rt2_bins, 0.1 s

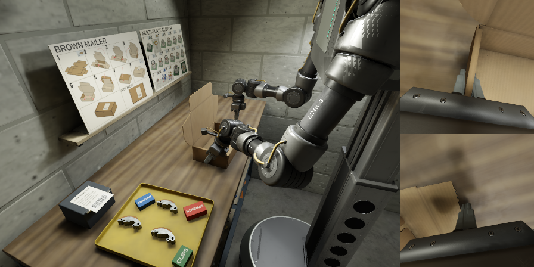R 422 -371 21, 2 0 -100, -13 -99 0, 0. L 469 49 21, 48 -3 -88, -14 -99 -4, 11. Base. Camera 245 743 604, 30 -80 -52, -94 -33 -3

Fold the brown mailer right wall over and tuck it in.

0 128 129 127 129 129 128 254 128 128 128 128 128 128 233 128 128 128
